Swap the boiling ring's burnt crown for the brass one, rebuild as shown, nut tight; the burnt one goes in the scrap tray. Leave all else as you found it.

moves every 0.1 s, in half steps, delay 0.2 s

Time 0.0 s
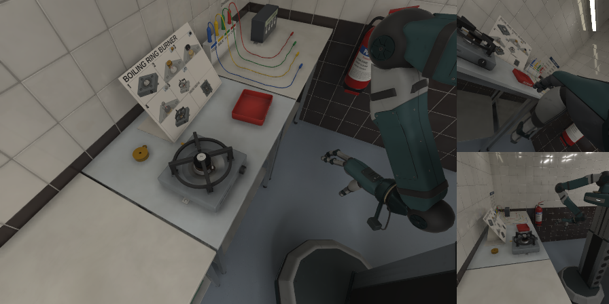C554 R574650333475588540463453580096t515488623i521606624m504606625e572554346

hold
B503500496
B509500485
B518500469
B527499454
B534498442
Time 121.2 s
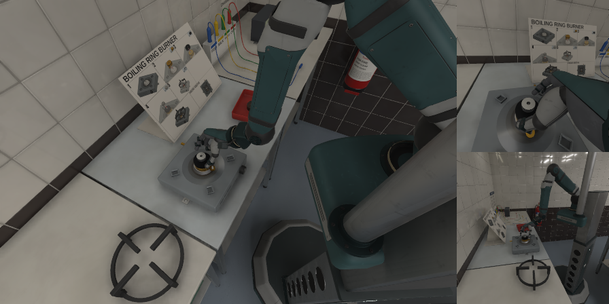C554 R473650353450582472451500587043t515507624i515587626m506544573e531522337

R497496499511484484500
R494496499515478479500
R494496499514476477500
R496496498515476479500
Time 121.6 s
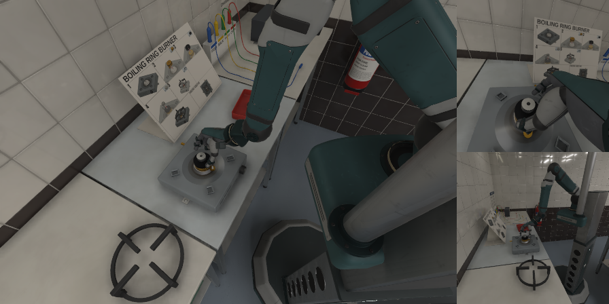C554 R473649353458587473445499584043t515507624i515587626m506543574e532520336

R496496498516474480500
R496498498517474482500
R494498499515472483500
R496498498516472485500
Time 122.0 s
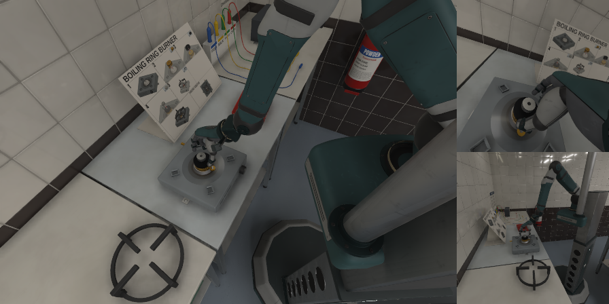C554 R473649352477595478431500572043t515507624i515587626m506543574e534518335

R496498498517472486500
R496498498518472488500
R498500497517472489500
R498500497517472489500
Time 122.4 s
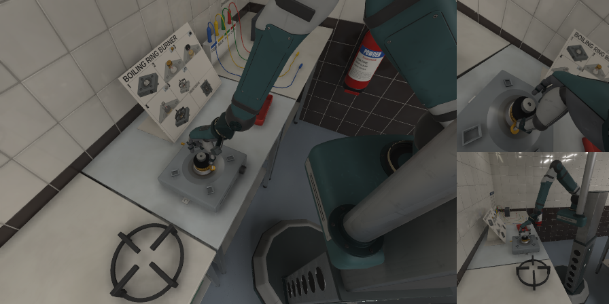C554 R472649352491599487417500556043t515507624i515587626m506543574e535517333

R498500497518470491500
R490500499513478494500
R480500506
R472502511502498499500
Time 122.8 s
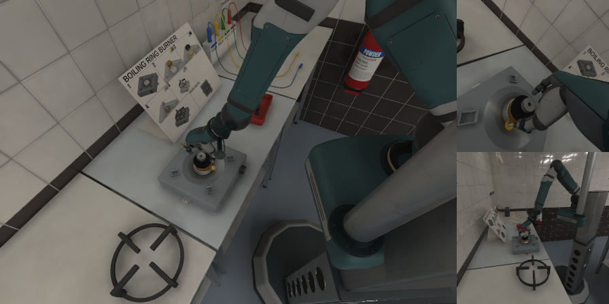C554 R472649352499600499407500538043t515507624i515587626m506543574e535516332

R468502513
R473500503500498500500
R478500492
R476500489501498502500t500507501
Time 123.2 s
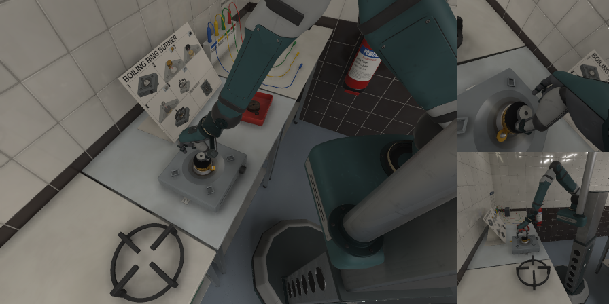C554 R466649354501600500407501536048t515502624i515587626m506543574e533518333

R472498494501498502500t501509501
R472498504t501511501
R475500514t499515501
R480500520501502502500t495517501
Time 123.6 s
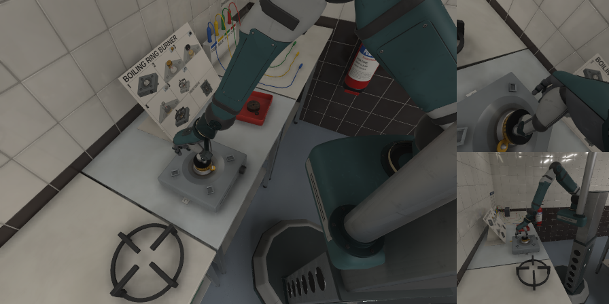C554 R463649352501600500406501534053t518497624i515587626m506543574e531520332

R487500525500504500500t491518501
R499500524500504500500t489514500
R512500523501504502500t483510499
R522500512t488501499
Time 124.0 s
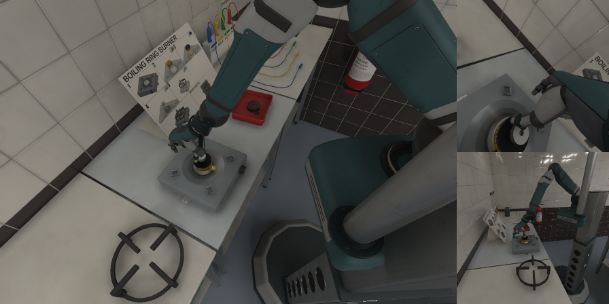C554 R459649356500600499407500536037t525513625i515587626m506543574e530521333

R524500501t493496499
R522500493500500500500t499492500
R520500490t503490501
R515500483500498500500t506487501
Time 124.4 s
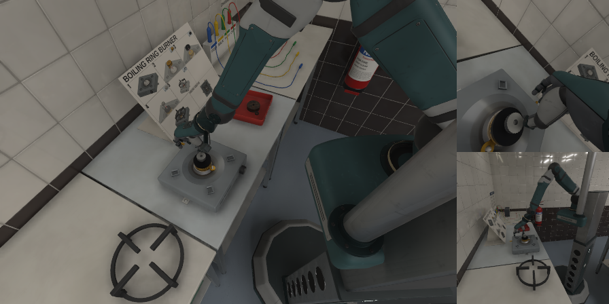C554 R463649359500600500407500538032t509518623i515587626m506543574e532521335

R510500475500496500500t508487501
R500500474500496500500t512488501
R488500477500496500500t514494501
R480500487t512500500
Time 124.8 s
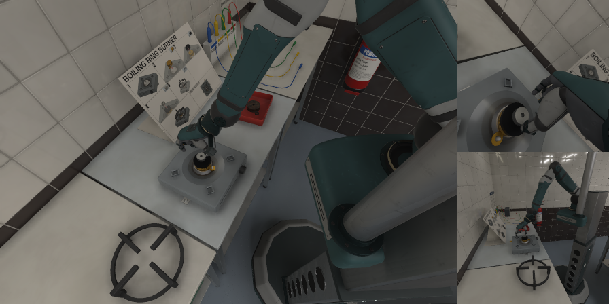C554 R466650355500600500407500536046t507504624i515587626m506543574e532519334

R476500496500498500500t508504500
R477498505500500500500t504507500
R479500511t500508501
R483500518500504500500t497509501
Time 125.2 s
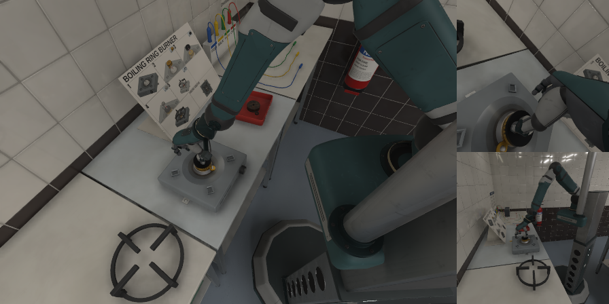C554 R462650353500600500406500533051t522499624i515587626m506543574e531520332

R492500524500504500500t495510501
R502500525501504502500
R512500523500504500500t489506500
R521502515500502500500t486501500
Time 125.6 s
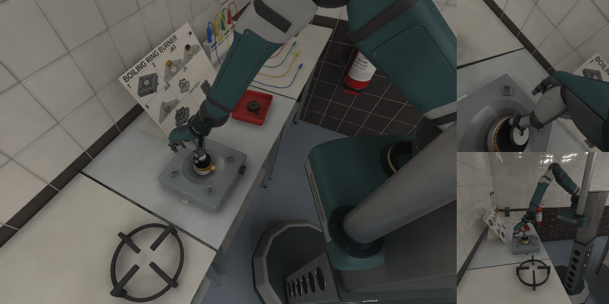C554 R459649356500600500407500536043t531507624i515587626m506543574e530521333

R527502504500502500500t484495500
R529504493t486491500
R525504484502498499500t488487500
R518504476502496499500t493484499
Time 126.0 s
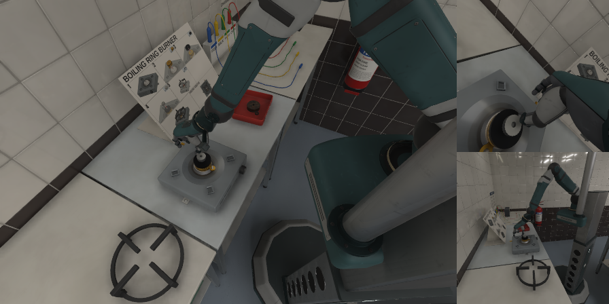C554 R463649360499600500408500539031t516519624i515587626m506543574e532521335

R510502475500496500500t499485499
R501500476500496500500t505489500
R490500478500496500500t508493501
R483500485500496500500t511497501
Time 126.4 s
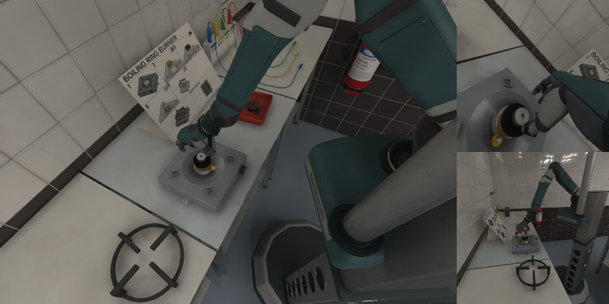C554 R466650355500600500407500536046t503504622i515587626m506543574e532519334

R477500494t512502501
R473500503t511506501
R473500513t507509501
R480500520501502502500t501511501
